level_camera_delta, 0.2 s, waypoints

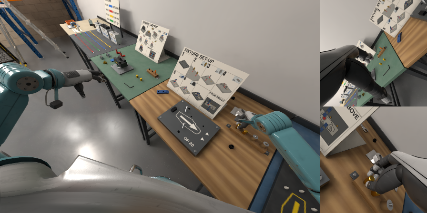R 433 518 281, 0 100 1, 56 -1 83, 11, tips 15 35 124, 24 61 125, 6 60 124. L -311 334 380, -8 91 40, -66 25 -71, 96, tips 15 12 123, 21 -106 124, 4 -106 125. Base. Camera 576, 0 78 62, 100 0 0

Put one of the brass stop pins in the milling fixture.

R485484504510497497489t502508498i499495498m500497499 L500500500 B500500500
